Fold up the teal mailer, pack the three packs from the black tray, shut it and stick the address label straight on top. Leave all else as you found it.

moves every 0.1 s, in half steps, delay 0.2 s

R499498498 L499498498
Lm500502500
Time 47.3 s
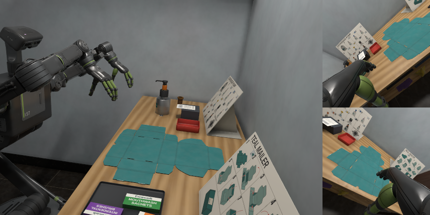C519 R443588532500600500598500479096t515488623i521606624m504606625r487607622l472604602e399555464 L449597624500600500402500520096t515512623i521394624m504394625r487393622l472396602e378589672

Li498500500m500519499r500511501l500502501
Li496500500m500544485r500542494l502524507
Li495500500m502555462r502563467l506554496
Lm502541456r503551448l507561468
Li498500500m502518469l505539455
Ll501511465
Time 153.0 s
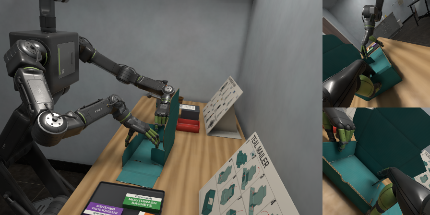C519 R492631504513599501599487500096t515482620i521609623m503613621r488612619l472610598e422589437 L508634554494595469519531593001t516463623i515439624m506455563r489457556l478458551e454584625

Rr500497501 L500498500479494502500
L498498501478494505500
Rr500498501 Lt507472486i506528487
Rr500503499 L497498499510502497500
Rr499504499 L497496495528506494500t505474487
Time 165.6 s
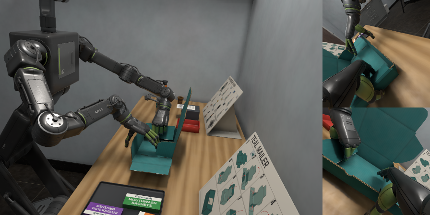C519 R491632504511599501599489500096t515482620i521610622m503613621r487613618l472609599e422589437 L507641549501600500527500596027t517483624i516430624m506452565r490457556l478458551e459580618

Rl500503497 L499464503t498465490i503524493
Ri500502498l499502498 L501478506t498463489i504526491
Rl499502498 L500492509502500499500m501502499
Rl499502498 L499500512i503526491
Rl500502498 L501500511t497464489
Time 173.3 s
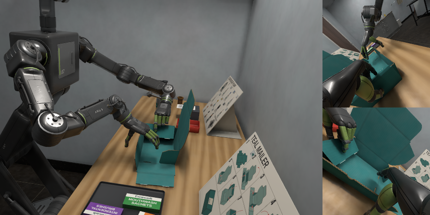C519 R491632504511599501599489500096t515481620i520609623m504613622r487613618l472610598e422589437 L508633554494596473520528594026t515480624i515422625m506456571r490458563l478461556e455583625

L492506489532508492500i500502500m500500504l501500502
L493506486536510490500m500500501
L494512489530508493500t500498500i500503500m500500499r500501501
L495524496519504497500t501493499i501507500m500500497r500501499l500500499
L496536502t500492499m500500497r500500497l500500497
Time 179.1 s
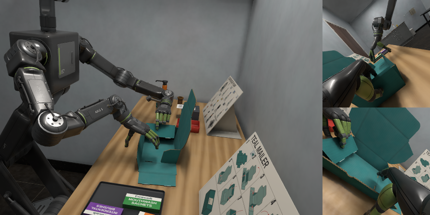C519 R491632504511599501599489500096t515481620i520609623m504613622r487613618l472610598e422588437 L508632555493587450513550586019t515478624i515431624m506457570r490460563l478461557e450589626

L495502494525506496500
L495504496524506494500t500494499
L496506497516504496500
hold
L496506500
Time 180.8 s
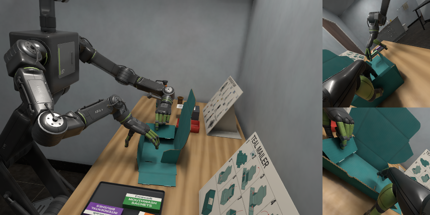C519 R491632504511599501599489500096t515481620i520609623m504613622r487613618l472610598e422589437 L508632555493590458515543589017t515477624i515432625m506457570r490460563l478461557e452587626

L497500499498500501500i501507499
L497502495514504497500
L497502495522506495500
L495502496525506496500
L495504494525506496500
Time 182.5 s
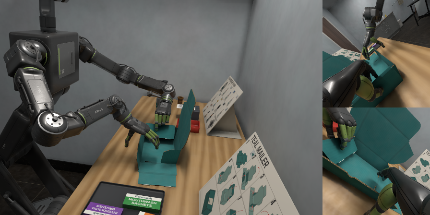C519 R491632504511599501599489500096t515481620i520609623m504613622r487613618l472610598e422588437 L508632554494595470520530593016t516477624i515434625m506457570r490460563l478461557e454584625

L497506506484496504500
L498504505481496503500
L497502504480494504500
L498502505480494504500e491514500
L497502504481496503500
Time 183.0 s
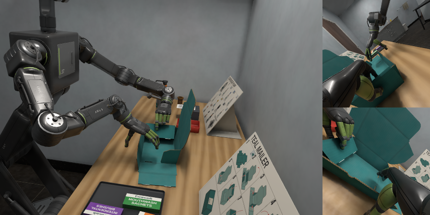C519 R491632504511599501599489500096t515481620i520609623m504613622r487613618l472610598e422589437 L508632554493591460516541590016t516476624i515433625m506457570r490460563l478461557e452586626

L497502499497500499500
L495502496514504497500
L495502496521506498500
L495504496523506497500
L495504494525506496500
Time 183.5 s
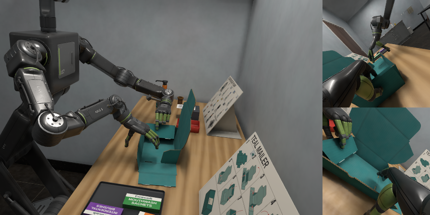C519 R491632504511599501599489500096t515481620i520609623m504613622r487613618l472610598e422589437 L508632555493590456515544588015t515476624i515433625m506457570r490460563l478461557e452586626

L495506496525506496500
hold
L496506500506502499500
hold
hold
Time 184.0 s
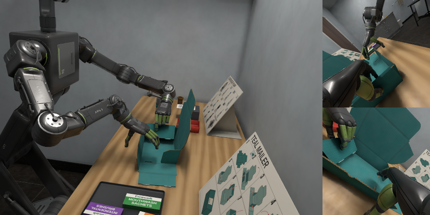C519 R491632504511599501599489500096t515481620i520609623m504613622r487613618l472610598e422589437 L508632554494596472520529594016t516477624i515434625m506457570r490460563l478461557e455583625

L498498501500500500500
hold
hold
hold
L498498501t498495500
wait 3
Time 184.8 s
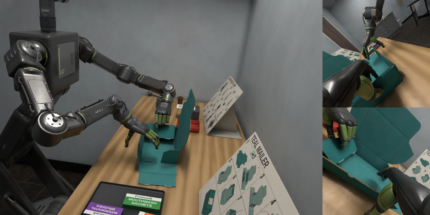C519 R491632504511599501599489500096t515481620i520609623m504613622r487613618l472610598e422589437 L508632554494596472520528594016t516476625i515434625m506457570r490460563l478461557e455583625

Lt499496499i500504499
Lt500499500i500501500
Lt500502500i500499500
Lt500504500i500497500
Lt500504500i500496500
hold
L497498499
hold
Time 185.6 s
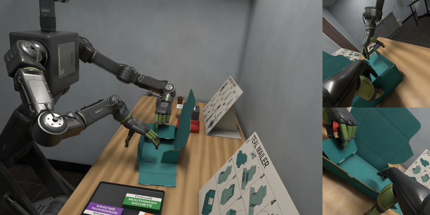C519 R491632504511599501599489500096t515481620i520609623m504613622r487613618l472610598e422589437 L508632554494596472520528594022t516480625i515430625m506457570r490460563l478461557e455583625

hold
hold
L497500499504500498500
L494506497518504495500
L492512493530508493500
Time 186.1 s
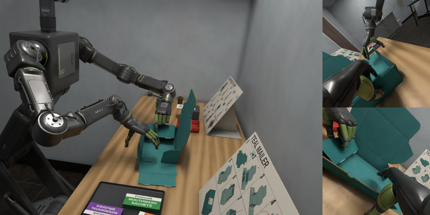C519 R491632504511599501599489500096t515481620i520609623m504613622r487613618l472610598e422589437 L508632554495596473520527594023t516481625i515429625m506457570r490460563l478461557e455583625

L493512490537510492500
L494512492534508491500t500502500i501499500m500500501r500500501l500500501
L495524498522504495500i501499500m500500502r500500502
L495538503511502499500t499500500i501500500m500500503l500500502
L495546507r500500502
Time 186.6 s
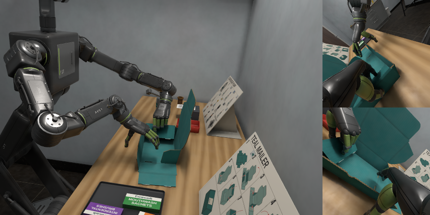C519 R491632504511599501599489500096t515481620i520609623m504613622r487613618l472610598e422589437 L507634552500600499527501596028t516483625i514423625m506457571r491460564l478461558e459578621

L496548509506500499500t500492499i502509500
L497540511t500489499i502512500m500500499r500500499l501500499
L496534514505500502500i502513500
Lm500500498r500500498l501500498
L496534514t499489498
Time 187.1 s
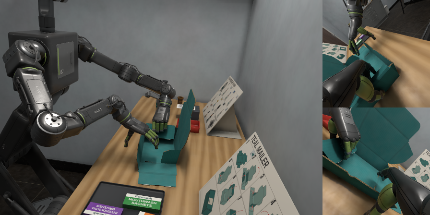C519 R491632504511599501599489500096t515481620i520609623m504613622r487613618l472610598e422589437 L507638551501600498527502596033t516485625i514417625m506456573r491460564l479461558e459580619

hold
L496534514505500502500
hold
hold
L497532515
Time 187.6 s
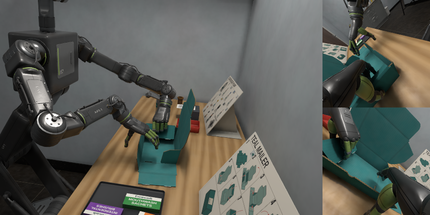C519 R491632504511599501599489500096t515481620i520609623m504613622r487613618l472610598e422589437 L507638551500600497527503596033t516485624i514417624m506456571r491460563l479461557e459580619

L497532515505500502500
hold
hold
L495532516
L495532516504500500500
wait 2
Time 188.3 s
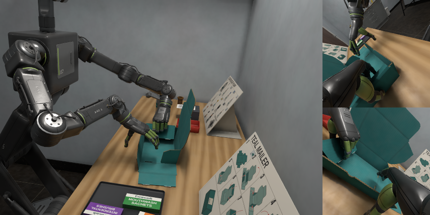C519 R491632504511599501599489500096t515481620i520609623m504613622r487613618l472610598e422589437 L507638551500600496527504596033t516485624i514417624m506456571r491460563l479461557e459580619

L498526517497498504500t499492499i501509500
L499522519488496507500t500498500i501503500m500501500
L499516519483494507500t500501500i500499500m500501500
L497510515479492507500t500502500i500496500m500501501
L497504511479492507500
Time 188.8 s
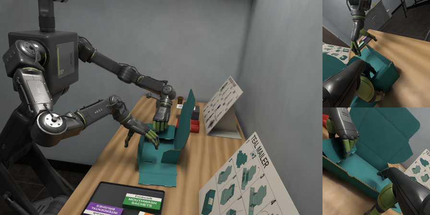C519 R491632503511599501599489500096t515481620i520609623m504613622r487613618l472610598e422589437 L508638552498599489526511596035t516487624i514418624m506455571r491460563l479461557e457582621

L498500510480494506500i500498500m500501501
L497488508487496505500i500501500e496502509
L497478504t499499500i501507501m500502504r499500503l500500503e499492512
L498478501t499499500e501492506
Li501502501m500501502l500500502
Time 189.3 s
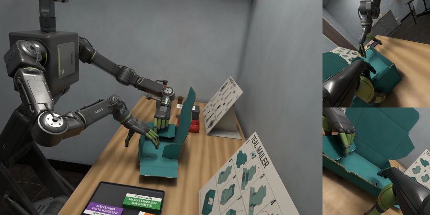C519 R491632504511599501599489500096t515481620i520609623m504613622r487613618l472610598e422589437 L508636553494596474520526594041t516491624i514415625m506455572r491460563l479461557e455584624

L496496502t500491500i501506500m500500499r500500499l500500499
L499496503t500492500m500500498r500500498l500500498
L499496503i501507499m500500497
Lt500493499i500508499r500500498
L498496501t500493499l500500499
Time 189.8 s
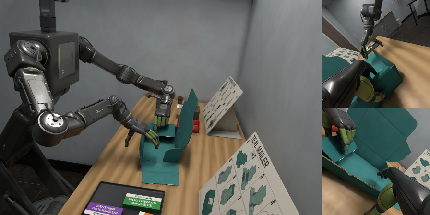C519 R491632504511599501599489500096t515481620i520609623m504613622r487613618l472610598e422589437 L508634554494596474520527594032t515486624i515422626m506456573r490460565l479461558e455583625

L499496503t500493499i500506499
Lt500493499i501506499
Li501506500
Lt500493500i501506500
hold
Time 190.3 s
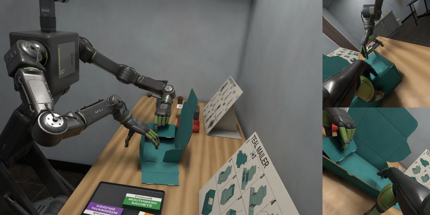C519 R491632504511599501599489500096t515481620i520609623m504613622r487613618l472610598e422589437 L508634554494596473520527594027t515483624i515426625m506456571r490460563l478461557e455583625

Lt500492499i501507499
L497498499497500499500
L497496499496500500500
L498496501496498500500
L496496502494498501500
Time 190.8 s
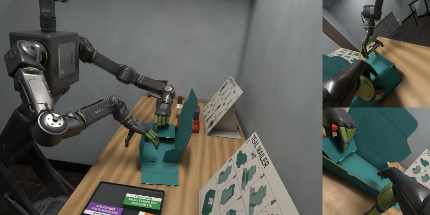C519 R491632504511599501599489500096t515481620i520609623m504613622r487613618l472610598e422589437 L508634554494596472520529594025t516482624i515426625m506456571r490460563l478461557e454584625

L497496504488498502500
L500496504483496502500
L500496504481494503500t500493499i500507499
L498496505480494504500
L498498505478496505500t500492499
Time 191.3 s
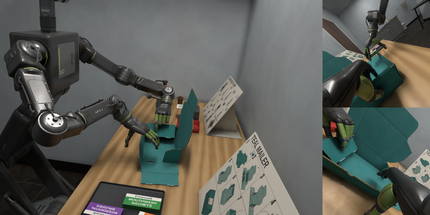C519 R491632504511599501599489500096t515481620i520609623m504613622r487613618l472610598e422589437 L508633554494592462516539591023t516481624i516429625m506456571r490460563l478461557e453586626

L499498503481496503500t500492499
L499500498497500499500
L497500495514504497500i500505499
L496500493523506497500
L495502494525506496500
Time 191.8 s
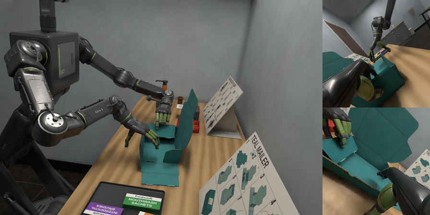C519 R491632504511599501599489500096t515481620i520609623m504613622r487613618l472610598e422589437 L508633555493587452514549586019t516477624i515431625m506456571r490460563l478461557e450589625

L495502494525506496500
L495504496525506496500
L495504496516504496500e512484496
L495506498
hold
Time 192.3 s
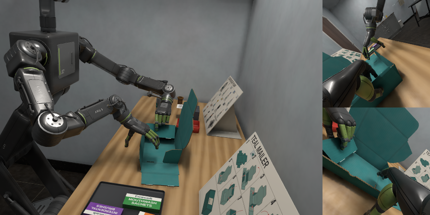C519 R491632504511599501599489500096t515481620i520609623m504613622r487613618l472610598e422589437 L508632554495596472520528594018t516477624i515432624m506456571r490460563l478461557e455583625

hold
L496506500501500502500
L496506502498500501500
L496506502496500502500
L496504502496498502500
L496504502490498503500
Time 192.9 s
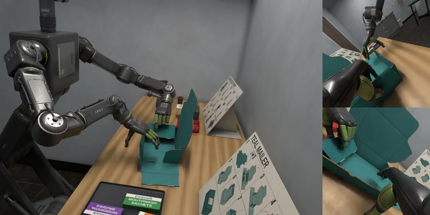C519 R491632504511599501599489500096t515481620i520609623m504613622r487613618l472610598e422589437 L508632554494595471519530593018t516477624i515432624m506456571r490460563l478461557e454583625

L496504505483496502500t498494499i501504500
L497502504480494504500
L497502504480494504500
L497500504479496502500
L497500504481496503500t500496500i501507499
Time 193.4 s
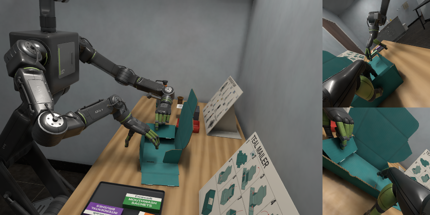C519 R491632504511599501599489500096t515481620i520609623m504613622r487613618l472610598e422589437 L508632555493591458515542589017t515476624i515431625m506456571r490460563l478461557e452587626

L497500499496500500500
L497500495514504497500
L496502493523506497500
L496504493525506496500
L495504494525506496500t501495499
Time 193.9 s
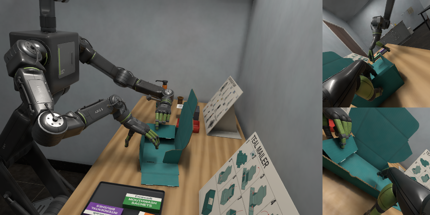C519 R491632504511599501599489500096t515481620i520609623m504613622r487613618l472610598e422589437 L508632555493590456515544588016t515476624i515432625m506456571r490460563l478461557e452587626

L495506496523506497500
L495506498514504497500
hold
L496508500
L496508500503500501500
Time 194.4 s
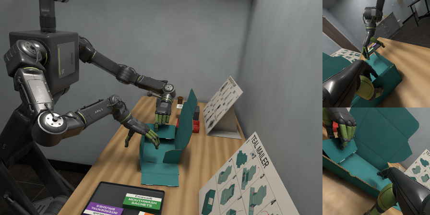C519 R491632504511599501599489500096t515481620i520609623m504613622r487613618l472610598e422589437 L508632554495596472520529594016t516476624i515433625m506456571r490460563l478461557e454584625

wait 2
L496508500500500500500
L496508500498500501500
L495506503498500501500e500500500
L495506503496500502500e501500502
L496506502490498503500
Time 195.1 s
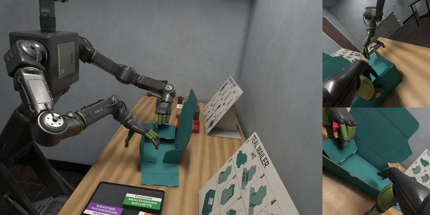C519 R491632504511599501599489500096t515481620i520609623m504613622r487613618l472610598e422589437 L508632554494595471519530593017t516476624i515433625m506456571r490460563l478461557e454584625

L497504504483496502500
L497504506480494504500
L498502505480494504500
L497502504480494504500
L496500502481496503500
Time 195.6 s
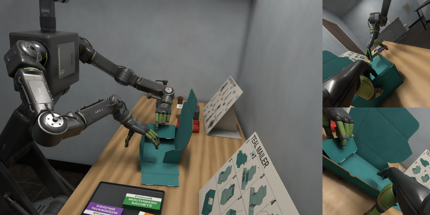C519 R491632504511599501599489500096t515481620i520609623m504613622r487613618l472610598e422589437 L508632555493590456514544589016t516475624i516432625m506456571r490460563l478461557e452587626

L497500499496500500500t500495499i500507498
L497502495514504497500
L496502493522506495500
L495502494525506496500i501506499
L495504496525506496500
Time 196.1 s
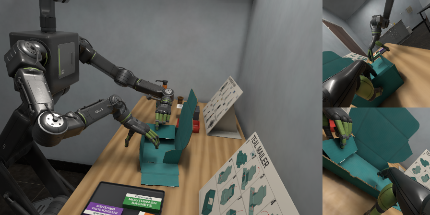C519 R491632504511599501599489500096t515481620i520609623m504613622r487613618l472610598e422589437 L508632554493591458516543589015t516475624i515433625m506456571r490460563l478461557e452587626

L495506496523506497500t500494499
L495508498515504499500
L496506500506502499500
hold
hold
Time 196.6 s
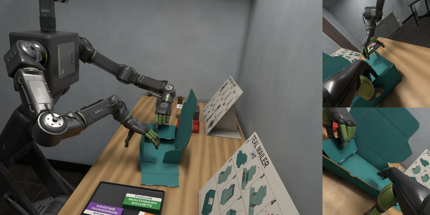C519 R491632504511599501599489500096t515481620i520609623m504613622r487613618l472610598e422589437 L508632554494596472520528594015t516475624i515433625m506456571r490460563l478461557e455583625

L498498501500500500500
hold
hold
hold
L498498501
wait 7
Lt499496499i500505499
Lt500498500i500502500
Lt500501500i500499500
Lt500503500i500497500
L497498499t500503500i500497500
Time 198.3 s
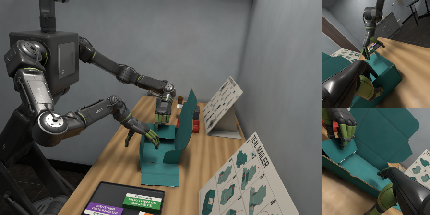C519 R491632504511599501599489500096t515481620i520609623m504613622r487613618l472610598e422589437 L508632554494596472520529594015t516475624i515433625m506456571r490460563l478461557e455583625

hold
hold
L498498501
L498498501502500499500
L495506496516504496500
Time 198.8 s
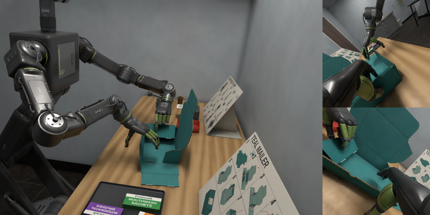C519 R491632504511599501599489500096t515481620i520609623m504613622r487613618l472610598e422589437 L508632554494596472520529594020t516478624i515429625m506456571r490460563l478461557e455583625

L491512491530508493500
L492512489537508492500
L493512490534508491500t500502500i501501500
L494522497524506494500t500502500
L494536501512504498500
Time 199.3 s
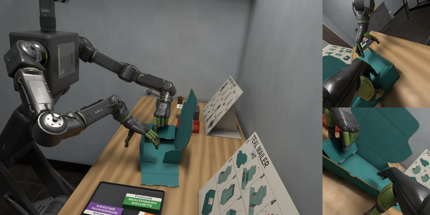C519 R491632504511599501599489500096t515481620i520609623m504613622r487613618l472610598e422589437 L508633553499600495526505596024t516480624i515426625m506456571r490460563l478461557e459579622

L496546505
L496552509506500499500t499495500i502506500m500500503r500500503l501500502
L497544511t499490499i502511499m500500502r500500502l501500501
Lm500500501r500499500
L494530514505500502500m500501500l500500499
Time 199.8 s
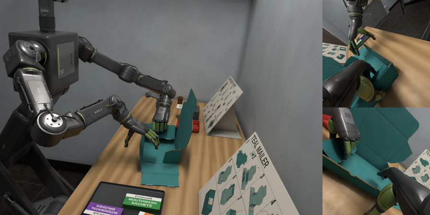C519 R491632504511599501599489500096t515481620i520609623m504613622r487613618l472610598e422589437 L508638551501600499527501596034t517485625i513415625m506456571r490460565l479461558e459580619

Lt498486498i502512499m500501502r500500498l500500498
L495520512t498484498i502513499m500501502r500500498
L495520512499502503500t499483498i502514499m500501502
hold
L495518512497500504500t499481497i503515498m500501502r500499499l500499499
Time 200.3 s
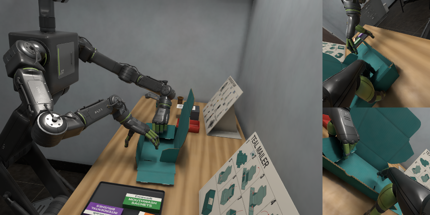C519 R491632504511599501599489500096t515481620i520609623m504613622r487613618l472610598e422589437 L508640552502600501527499596033t517487625i514421625m506455567r490459562l479461557e459581619

L497518511t499480497i503516498m500501502
L497518511497500504500t499479497i503517498m500501502r500499498l500499499
Lt499478497m500501502
Lt499476496i502517498l501500499
L496516509497502504500
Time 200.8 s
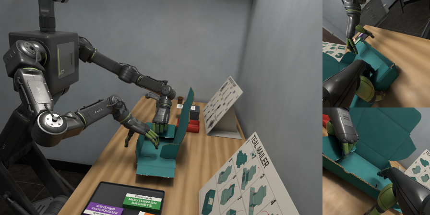C519 R491632504511599501599489500096t515481620i520609623m504613622r487613618l472610598e422589437 L508640552501600500527500596031t517486624i514424625m506455565r490458561l478460555e459581619

Lt500474495i503518497m500501502r500500499
Lt500473494i504519496l500500499
L497516506496500502500
Lt500471494i504520496m500501502r500500499
Lt500470494i503521496l500500499
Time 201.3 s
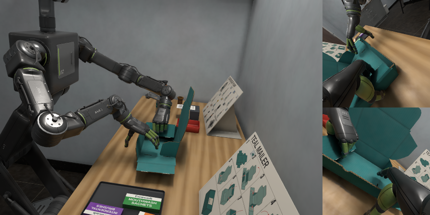C519 R491632504511599501599489500096t515481620i520609623m504613622r487613618l472610598e422589437 L508640553501600499527500596030t518485624i515426624m507454564r490458560l479460554e458581620

R500496500t500497498i501509495m500503498r500503498l500503499 Lt499475496i502517497m500501501
R500476500i501509495 L496508505t500490499i501507499m500500501
R500454500i501508495m500502499 L494500505t500499500i500501500r500500501l500500501
R503448496498494501500 L492492506499488503500t500499500
R507454492497484504500 L491484505499472503500t498496500i501501501m500503510r500501507l501501506e491494534
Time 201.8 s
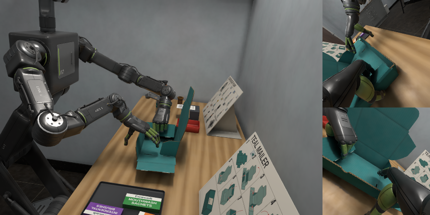C519 R492628503511599501599489500096t516479618i521613621m504615620r487616616l472613596e423587437 L508640553501600499527500596033t517487624i514425625m507453564r490459559l478460553e458581620

R517468480495472507500i500504497 L490478503498470501500t498488499i501506500m500503508r500501505l501501505
R525482471493460508500i500504497 L492478502500474500500t499482498i502513498m500502504r500500501l501500501
R531490465494454510500i500504497 L495484503500482500500t499480497i501516497m500500497r500500497l500500497
R534494462495452512500i500504497 L498490501498492501500m500500497
R536492461494450510500 L499494503498496501500i501513498m500500497r500500497l500500498
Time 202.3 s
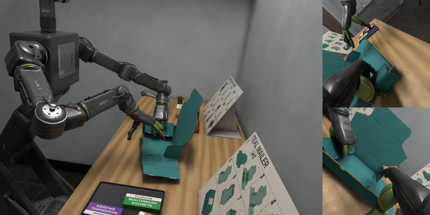C519 R497621497504600498596497529096t516479618i521614621m504615620r487616616l472613596e425577431 L506636554500600501505499600031t517487625i515426625m506456569r490459563l479460557e456579628

R534492462494450510500 L497494504m500500497r500500497l501499498
R532494463494450510500 L497494504499500498500
R531494465494450510500 L497494504t499483498m500500497r500499497l500499498
R531492465494450510500
R531492468494452510500
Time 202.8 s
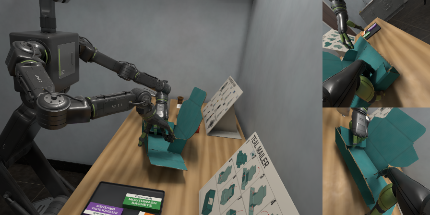C519 R506620486495600492572509569096t515479618i521614621m504615620r487616616l472613596e430570431 L506635555500600500503500600030t517485624i515426625m506455565r490459559l479459553e455579629

R518496479497468506500 Lm500500499r499499498l500499498
R505496493498488501500
hold
hold
hold
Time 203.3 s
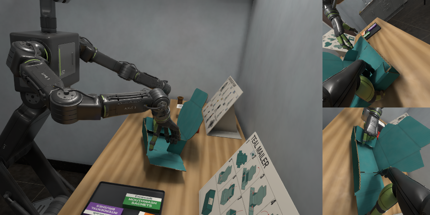C519 R511619481493599488553514584096t515479618i521614621m504615620r487616616l472613596e435568436 L506635555500600500503500600029t517485624i515426625m506455563r490458556l478458551e455579629

hold
hold
R496498502
hold
Lt501484498r500499500
hold
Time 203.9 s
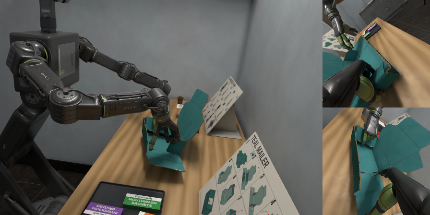C519 R511619482493599488553514583096t515479618i521614621m504615620r487616616l472613596e435568436 L506635555500600500503500600029t517485624i515426625m506455563r490458556l478458551e455579629

hold
R494482497
R489470492e497482490 L496498502
R478478498500502500500 L489502501504506498500
R468498508500504500500 L480508501508512498500
